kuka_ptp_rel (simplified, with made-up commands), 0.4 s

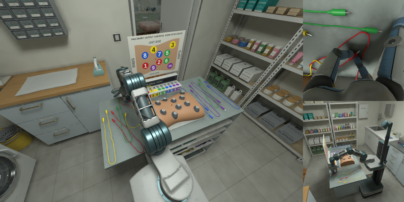R joints -10 5 49 66 0 64 42, 718 65 898, 0 0 -100, 79 -61 0, 7, tips 0 -12 157, 124 0 138, 0 13 157, -124 0 138. Torso joints 596. Base. Camera 14 132 1570, 65 -27 -71, -38 -93 0

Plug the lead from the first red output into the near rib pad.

PTP_REL {A1 -0.01, A2 0.00, A3 -0.87, A4 0.10, A5 0.01, A6 0.72, A7 0.01}
GRIP(0.0)
SET_thumb({thumb_x 0.0, thumb_y 1.2, thumb_z -0.3})
SET_index({index_x -8.0, index_y 0.0, index_z 5.9})
SET_middle({middle_x 0.0, middle_y -1.7, middle_z -0.3})
SET_ring({ring_x 7.9, ring_y 0.0, ring_z 6.1})
